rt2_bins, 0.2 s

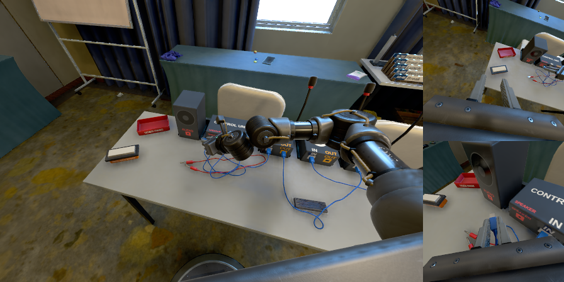R 580 -63 107, 70 40 -59, 49 -87 0, 15. L 434 455 389, 71 -24 -67, -31 -95 1, 33. Base. Head -9 48. Camera 128 -13 610, 66 -11 -74, -16 -99 0

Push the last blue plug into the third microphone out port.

0 112 92 129 129 127 111 255 128 128 128 128 128 128 179 128 128 128 128 128
